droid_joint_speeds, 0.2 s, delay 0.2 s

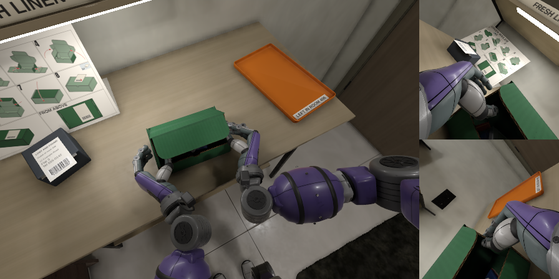R joints 46 32 -84 110 138 94 1, 479 -94 1005, 93 34 -17, 34 -94 0, 0, tips 16 37 125, 20 51 126, 5 52 124, -12 49 121. L joints 6 11 -30 111 -61 -50 151, 485 105 1002, 90 -40 -18, -40 -92 0, 37, tips 14 -24 124, 21 -77 125, 3 -73 125, -13 -72 121. Torso joints 528. Base. Camera 213 61 1500, 44 -17 -88, -39 -92 -1

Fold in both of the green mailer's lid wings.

[0.00, 0.00, 0.00, -0.01, 0.00, 0.00, 0.00, 1.00, 0.000, 0.000, 0.000, 0.000, 0.000, 0.000, -0.005, 0.007, 0.003, 0.000, 0.000, 0.000, 0.00, 0.00, 0.00, 0.00, 0.00, 0.00, 0.00, 0.32, 0.000, 0.000, 0.000, 0.000, 0.010, 0.005, 0.000, 0.000, 0.000, -0.001, 0.005, 0.006, 0.000, 0.000, 0.000, 0.00]
